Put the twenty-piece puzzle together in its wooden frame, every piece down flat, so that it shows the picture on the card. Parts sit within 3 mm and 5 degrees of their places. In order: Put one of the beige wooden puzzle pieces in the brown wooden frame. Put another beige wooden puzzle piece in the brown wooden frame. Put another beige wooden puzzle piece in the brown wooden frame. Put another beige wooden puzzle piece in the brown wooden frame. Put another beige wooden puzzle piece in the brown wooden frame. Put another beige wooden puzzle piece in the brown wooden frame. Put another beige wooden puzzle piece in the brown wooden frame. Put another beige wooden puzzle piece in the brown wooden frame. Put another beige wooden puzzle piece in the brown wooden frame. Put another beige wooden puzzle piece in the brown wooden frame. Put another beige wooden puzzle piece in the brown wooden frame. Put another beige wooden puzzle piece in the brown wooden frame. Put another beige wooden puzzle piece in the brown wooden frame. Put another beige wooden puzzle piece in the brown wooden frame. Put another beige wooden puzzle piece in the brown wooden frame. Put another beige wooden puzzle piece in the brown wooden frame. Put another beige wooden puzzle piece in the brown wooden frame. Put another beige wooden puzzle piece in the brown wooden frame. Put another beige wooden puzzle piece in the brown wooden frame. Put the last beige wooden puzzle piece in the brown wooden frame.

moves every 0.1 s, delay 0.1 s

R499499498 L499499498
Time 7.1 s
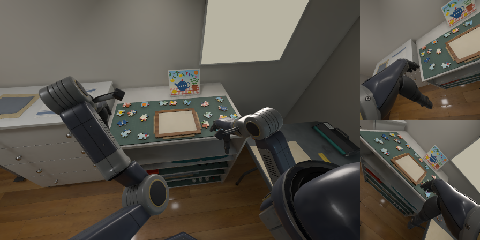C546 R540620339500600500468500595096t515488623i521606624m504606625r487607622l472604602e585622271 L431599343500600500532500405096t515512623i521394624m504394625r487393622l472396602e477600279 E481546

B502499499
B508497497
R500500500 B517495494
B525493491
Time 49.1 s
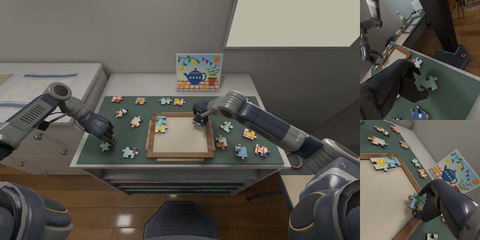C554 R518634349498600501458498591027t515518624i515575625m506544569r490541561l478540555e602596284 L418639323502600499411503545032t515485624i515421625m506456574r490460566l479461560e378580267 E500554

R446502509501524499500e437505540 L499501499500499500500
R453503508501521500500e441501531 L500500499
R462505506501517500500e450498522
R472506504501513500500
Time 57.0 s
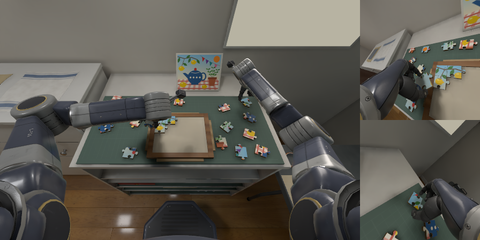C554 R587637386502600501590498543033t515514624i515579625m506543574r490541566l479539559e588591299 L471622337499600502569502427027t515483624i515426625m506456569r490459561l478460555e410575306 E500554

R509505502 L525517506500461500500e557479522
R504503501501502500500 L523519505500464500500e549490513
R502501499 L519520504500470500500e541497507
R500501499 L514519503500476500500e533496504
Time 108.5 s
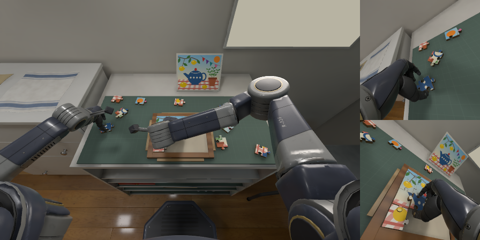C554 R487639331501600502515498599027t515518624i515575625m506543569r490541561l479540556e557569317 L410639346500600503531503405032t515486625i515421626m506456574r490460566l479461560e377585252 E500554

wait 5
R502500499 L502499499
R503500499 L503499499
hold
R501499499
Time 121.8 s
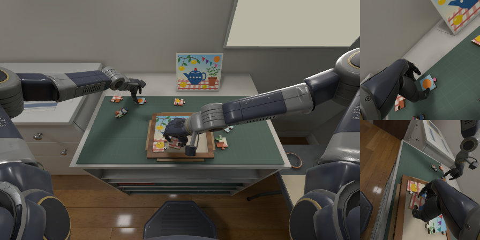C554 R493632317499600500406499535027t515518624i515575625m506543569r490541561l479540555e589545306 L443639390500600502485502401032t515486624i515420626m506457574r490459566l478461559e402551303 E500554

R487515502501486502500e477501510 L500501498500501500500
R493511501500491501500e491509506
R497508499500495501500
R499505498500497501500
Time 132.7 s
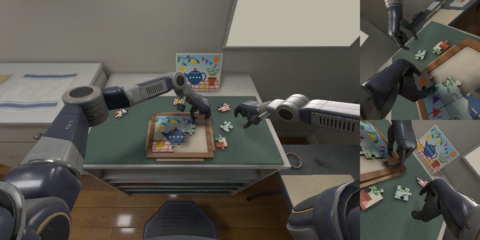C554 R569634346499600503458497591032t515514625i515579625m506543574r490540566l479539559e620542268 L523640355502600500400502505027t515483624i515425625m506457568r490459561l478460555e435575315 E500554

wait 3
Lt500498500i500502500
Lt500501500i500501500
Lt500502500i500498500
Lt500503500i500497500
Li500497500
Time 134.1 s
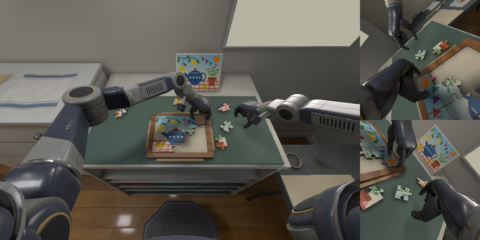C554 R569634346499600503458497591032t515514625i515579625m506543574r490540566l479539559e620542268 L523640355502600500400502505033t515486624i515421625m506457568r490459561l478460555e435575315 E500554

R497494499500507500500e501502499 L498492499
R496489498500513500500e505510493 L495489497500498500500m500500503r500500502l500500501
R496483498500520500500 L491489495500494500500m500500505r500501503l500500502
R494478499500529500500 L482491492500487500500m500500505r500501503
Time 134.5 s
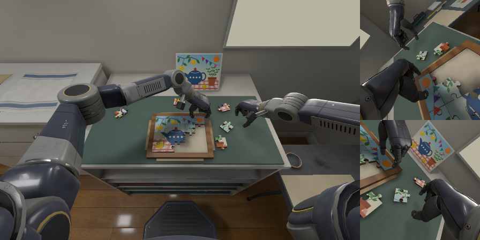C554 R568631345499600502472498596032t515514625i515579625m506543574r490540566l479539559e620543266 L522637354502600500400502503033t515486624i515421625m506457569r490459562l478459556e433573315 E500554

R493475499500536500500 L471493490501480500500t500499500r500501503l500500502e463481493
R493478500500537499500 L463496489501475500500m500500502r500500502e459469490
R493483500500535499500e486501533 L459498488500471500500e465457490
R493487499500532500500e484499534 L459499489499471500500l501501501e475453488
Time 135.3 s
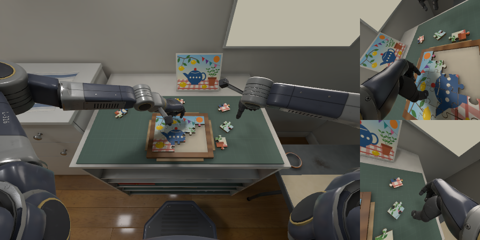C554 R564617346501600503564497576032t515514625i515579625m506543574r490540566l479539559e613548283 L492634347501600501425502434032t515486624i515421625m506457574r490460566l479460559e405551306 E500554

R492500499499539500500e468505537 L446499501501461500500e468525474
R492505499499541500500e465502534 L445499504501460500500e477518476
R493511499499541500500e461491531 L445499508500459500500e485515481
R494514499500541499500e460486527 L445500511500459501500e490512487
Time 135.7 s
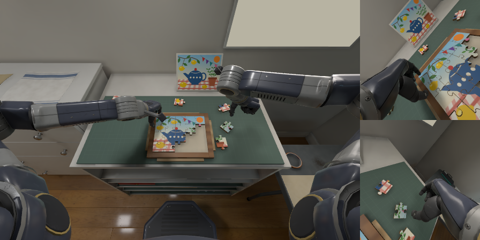C554 R561619346502600501596498526032t515514625i515579625m506543574r490540566l479539559e601549298 L469634348501600503475503403032t515486624i515421625m506457574r490460566l479460559e391561294 E500554

R494517499500540499500e464494522 L445500514500460501500e495509492
R494521500500537500500e472507518 L445500518500460501500e498507498
R495523500500533501500e480518513 L447500520499461501500e503507502
R497524499500527500500e487523509 L450502521499463501500e506507506
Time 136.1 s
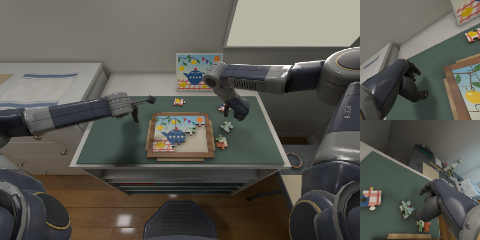C554 R559626346503600499596497474032t515514625i515579625m506543574r490540566l479539559e586547308 L447634354500600503528503404032t515486624i515421625m506457574r490460566l479460559e388566289 E500554

R498522499500520500500e491522506 L456504521500467501500e508506509
R498518499500514500500e493517504 L465505519500474501500e510505511
R499513499500509500500 L474505515500480501500
R500509499501505500500 L482506510500486500500
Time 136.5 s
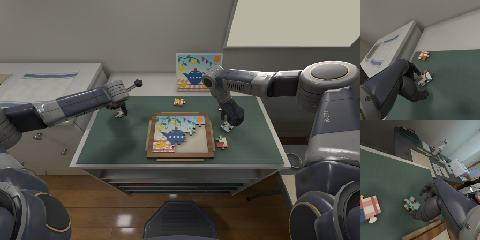C554 R557636346503600498582497443032t515514625i515579625m506543574r490540566l479539559e581556311 L427636364498600502571503429032t515486624i515421625m506457574r490460566l479460559e390568292 E500554

R500506498 L488506506500491500500
R500503498500501501500 L493504504500494501500
L497502502
L499501500500499500500
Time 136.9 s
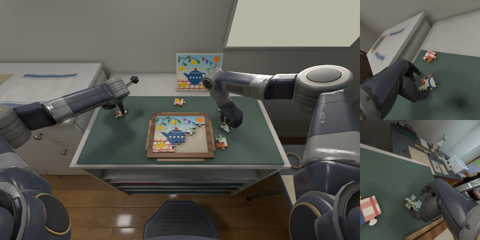C554 R557639346502600498579497439032t515514625i515579625m506543574r490540566l479539559e581558312 L421639368498600502582503442032t515486624i515421625m506457574r490460566l479460559e392571294 E500554

L499501499
L500500499
hold
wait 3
R502500499 L502499499
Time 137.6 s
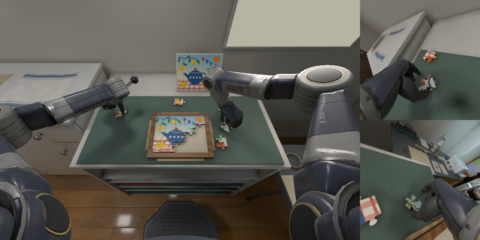C554 R557639346502600498579498439032t515514625i515579625m506543574r490540566l479539559e581559311 L421639368498600501582503443032t515486624i515421625m506457574r490460566l479460559e393571294 E500554

hold
R502500499
hold
hold
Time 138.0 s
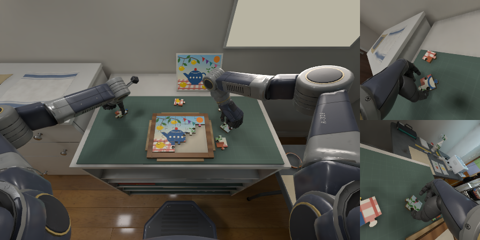C554 R558640346502600498579498439032t515514625i515579625m506543574r490540566l479539559e581559311 L421639368498600501582503443032t515486624i515421625m506457574r490460566l479460559e393571294 E500554

R500504499
R500509499
R501510499
R501509499
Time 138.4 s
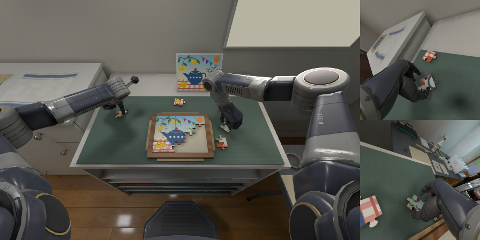C554 R558642346502600498579497439032t515514625i515579625m506543574r490540566l479539559e581560312 L421639368498600501582503443032t515486624i515421625m506457574r490460566l479460559e393571294 E500554

R500508499
R500505499
R501502499
hold
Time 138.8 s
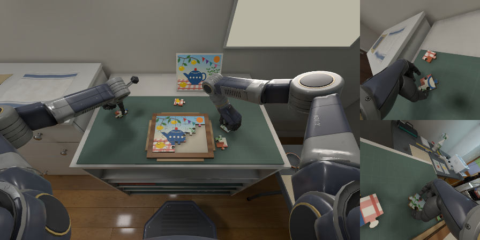C554 R558645346502600498579497439032t515514625i515579625m506543574r490540566l479539559e580562312 L421639368498600501582503443032t515486624i515421625m506457574r490460566l479460559e393571294 E500554

hold
hold
R500500499t500505499i500495500
hold
Rt500505500
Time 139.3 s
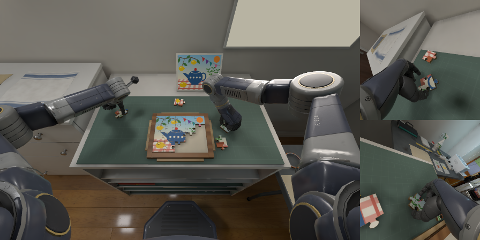C554 R558646346502600498579498439029t515516624i515577625m506543574r490540566l479539559e580563312 L421639368498600501582503443032t515486624i515421625m506457574r490460566l479460559e393571294 E500554

Rt500502500
Rt500504500i501496500m500500498r500500498l500500498
Ri501495500m500500497r500500497
Rt500505499m500500497l500500497
Rm500500497r500500497
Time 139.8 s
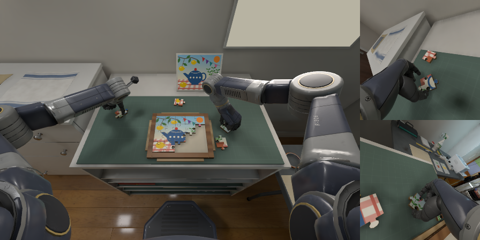C554 R558646346502600498579498439028t515517625i515576626m506543572r490540564l479539558e580563312 L421639368498600501582503443032t515486624i515421625m506457574r490460566l479460559e393571294 E500554

hold
R501500499i500495499m500501498r500501498l500501498
hold
hold
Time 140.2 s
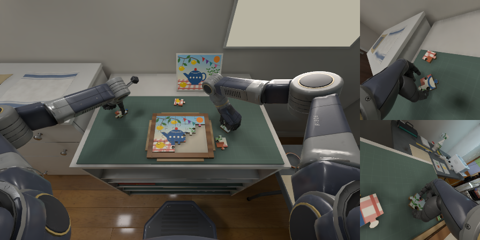C554 R558646346502600498579497439028t515517624i515576626m506543569r490540562l478539556e580563312 L421639368498600501582503443032t515486624i515421625m506457574r490460566l479460559e393571294 E500554

hold
hold
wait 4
R500493499
R500485499500499500500
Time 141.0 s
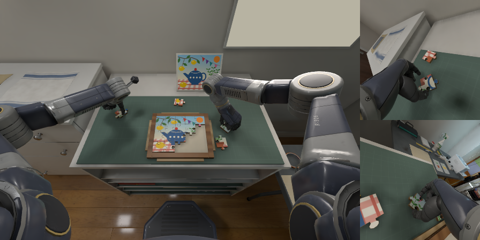C554 R558645346502600498579497439028t515517624i515575625m506544568r490541561l478540555e580563312 L421639368498600501582503443032t515486624i515421625m506457574r490460566l479460559e393571294 E500554

R499480503500497500500e497486502
R497480508500494500500
R493483517500487500500
R489487527500479500500
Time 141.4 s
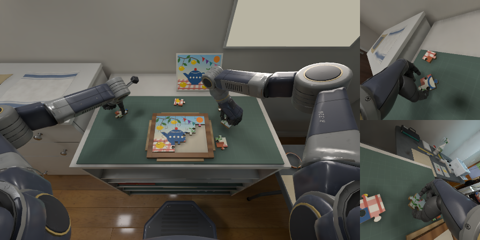C554 R557637349502600498584497445028t515517624i515575625m506544568r490541561l478540555e580557312 L421639368498600501582503443032t515486624i515421625m506457574r490460566l479460559e393571294 E500554

R484492534501470500500
R481496536501462500500e477492507
R480498532500459499500e484490503
R479498526501458500500e492492502
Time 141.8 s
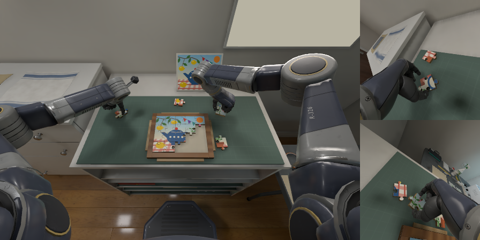C554 R550634364503600499600497492028t515517624i515575625m506544568r490541561l478540555e571554315 L421639368498600501582503443032t515486624i515421625m506457574r490460566l479460559e393571294 E500554

R478499516501457500500e502491499
R480499507501457500500e510487496
R480500497500458500500e515486494
R479500489500458501500e519486492
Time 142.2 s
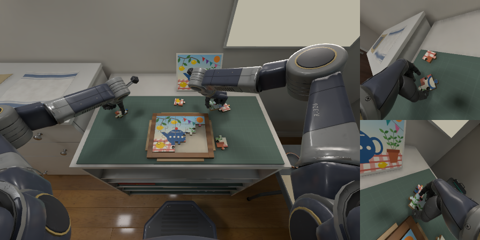C554 R541634371503600501588497547028t515517624i515575625m506544568r490541561l478540555e571549314 L421639368498600501582503443032t515486624i515421625m506457574r490460566l479460559e393571294 E500554

R479500480500458501500e522486490
R480500471500458501500e523486488
R481501465500460501500e523488487
R483503461500464500500e521492488
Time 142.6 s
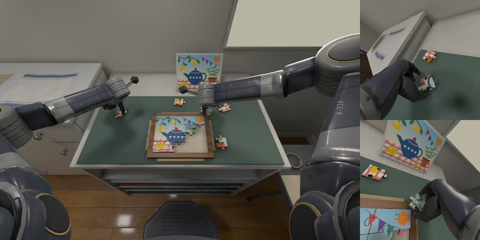C554 R530634361502600502534497594028t515517624i515575625m506544568r490541561l478540555e580542310 L421639368498600501582503443032t515486624i515421625m506457574r490460566l479460559e393571294 E500554

R485505463500471501500e515495491
R488506468500477501500
R492506475500483500500
R495506482500489500500
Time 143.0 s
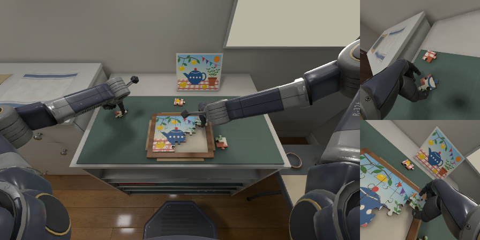C554 R524637347500600503492497600028t515517624i515575625m506544568r490541561l478540555e587539306 L421639368498600501582503443032t515486624i515421625m506457574r490460566l479460559e393571294 E500554

R497505488500493501500
R499504492499496501500
R500503496
hold
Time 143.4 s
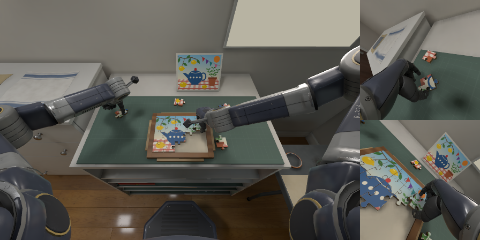C554 R522639342500600502482497598028t515517624i515575625m506544568r490541561l478540555e590541305 L421639368498600501582503443032t515486624i515421625m506457574r490460566l479460559e393571294 E500554

R500500499
hold
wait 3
L500504499500501500500
L499509500
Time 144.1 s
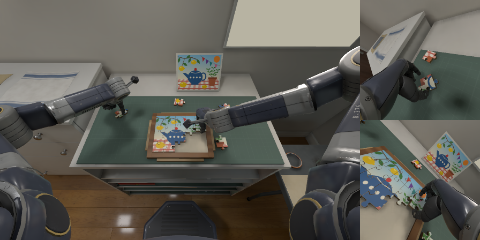C554 R522639342499600502482498598028t515517624i515575625m506544568r490541561l478540555e590541305 L421639368498600502582503442032t515486624i515421625m506457574r490460566l479460559e393571294 E500554

R500500498 L499511499
R500501498 L500510499
R500502499 L500508499501501500500
R501502499 L500505499e502500502
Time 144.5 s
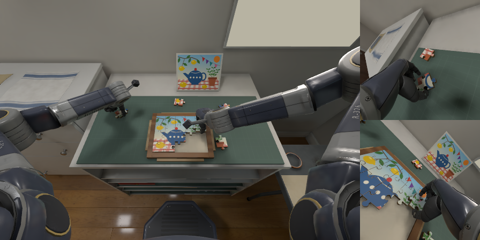C554 R522640342499600502482498598028t515517624i515575625m506544568r490541561l478540555e590542305 L421644368498600501581503442032t515486624i515421625m506457574r490460566l479460559e393574294 E500554

R501502499 L500502499500500500500
hold
L501500499
R500500499t500504500i500498500
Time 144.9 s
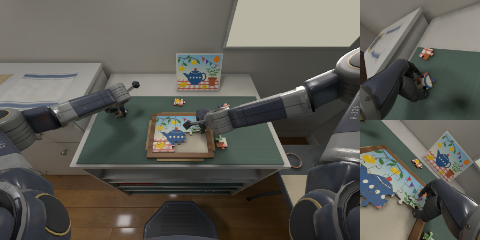C554 R522641342499600502482498598025t515519624i515572625m506544568r490541561l478540555e590543305 L421646368498600502581503441032t515486624i515421625m506457574r490460566l479460559e393574294 E500554

Rt500504500i500498500
hold
Rt500504500
hold
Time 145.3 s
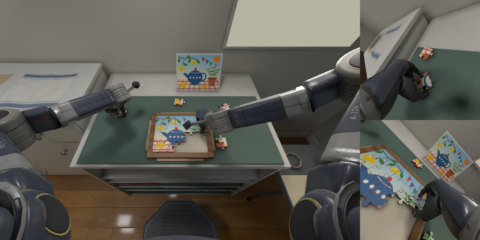C554 R522641342499600502482498598024t515519624i515571625m506544568r490541561l478540555e590543305 L421646368498600502581503441032t515486624i515421625m506457574r490460566l479460559e393574294 E500554

hold
R501499500
R502498501
R502499501e498497500
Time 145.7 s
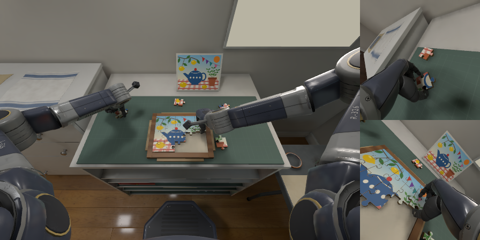C554 R522640342499600502482498598024t515519624i515571625m506544568r490541561l478540555e590543305 L421646368498600502581503441032t515486624i515421625m506457574r490460566l479460559e393574294 E500554

R501501500
Rt500505499
R501500500
hold
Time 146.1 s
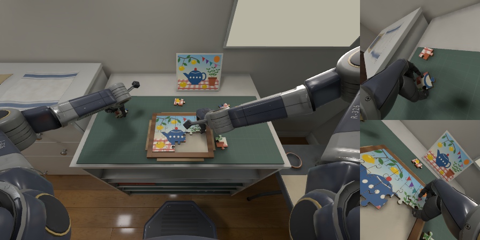C554 R523640342499600502482498598024t516519624i515570625m506544568r490541561l478540555e590542305 L421645368498600502581503441032t515486624i515421625m506457574r490460566l479460559e393574294 E500554

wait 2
R502499501
R503498501
R502499501
R501501501
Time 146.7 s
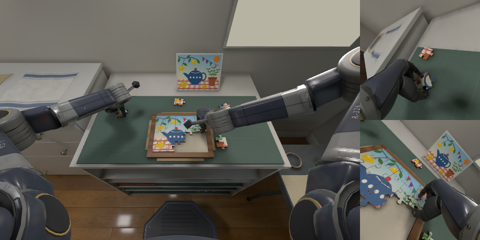C554 R523640342499600502482498598024t516519624i515570625m506544568r490541561l478540555e590542305 L421645368498600502581503441032t515486624i515421625m506457574r490460566l479460559e393574294 E500554

hold
hold
hold
R500500499
hold
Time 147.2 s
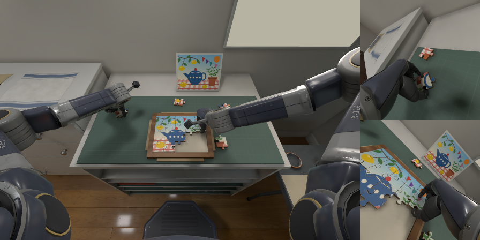C554 R523640342499600502482498598024t517518624i515570625m506544568r490541561l478540555e590542305 L421645368498600502581503441032t515486624i515421625m506457574r490460566l479460559e393574294 E500554

hold
R501500500
hold
Lt500498500i500502500
Rt499504500i500501500m500500501l501500501 Lt500495500i500505500
Rt499500500i500505500m500500502r500500502l501499502
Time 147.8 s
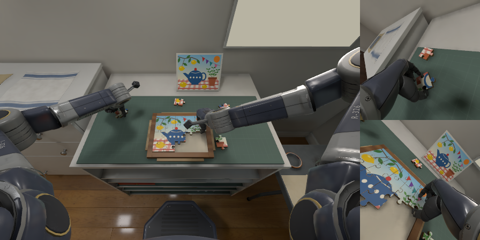C554 R523640342499600502482498598024t516519624i515570625m506544568r490541561l478540555e590542305 L421645368498600502581503441031t515485624i515421625m506457574r490460566l479460559e393574294 E500554

Rt499497500i500509501m500501503r500501503l501499504 Lt500495500i500505500
Rt499496500i500508501m500500505r500501503l500499504 Lt501498500i501503500
Ri500507501m500499504r500500502l500500502 Lt501496499i501505499m500500497r500500498l500500498
Rt499498500i500505500l500500501 Lt501495499i501506499r500500497
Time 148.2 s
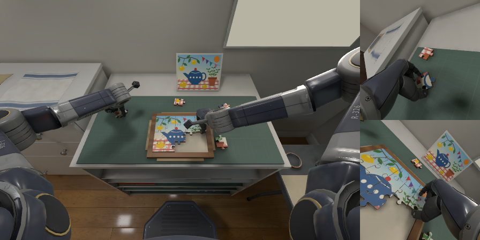C554 R523640343499600502482497598031t516515624i515577626m506544573r490542564l479539559e590542305 L421645368498600502581503441027t515483625i515424626m506457574r490460566l479460559e393574294 E500554

Rt499499500i500504500r500499501 Lt500495499m500500497l500500497
Rt499500500r500499501 Lm500500497r500500497
hold
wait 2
R500496499 L500492499
